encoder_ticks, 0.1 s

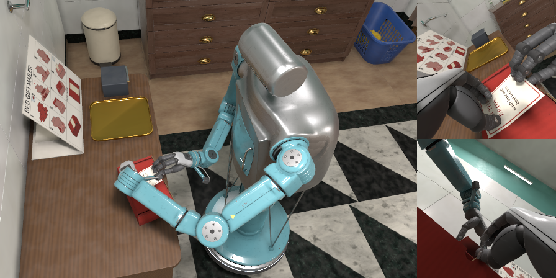R joints 10 11 -56 101 66 46 -70, 455 25 95, 94 24 -24, 24 6 97, 16, tips 14 32 123, 19 64 125, 4 63 125. L joints 70 22 -57 78 85 -73 -28, 536 45 85, -16 -6 -99, -28 96 -1, 35, tips 15 -21 125, 21 -72 126, 4 -70 125. Torso joints 260. Base. Camera 534 763 1234, -20 -59 -78, -97 22 8
2159,2171,1408,3200,2802,2576,1251,16,14,32,123,19,64,125,4,63,125,2842,2304,1400,2931,3010,1214,1727,35,15,-21,125,21,-72,126,4,-70,125,260,0,0,2048

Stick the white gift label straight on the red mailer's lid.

2158,2172,1407,3197,2801,2576,1254,25,17,23,124,21,63,125,4,63,125,2841,2300,1395,2919,3008,1210,1724,40,15,-22,125,21,-72,126,3,-80,128,260,0,0,2048
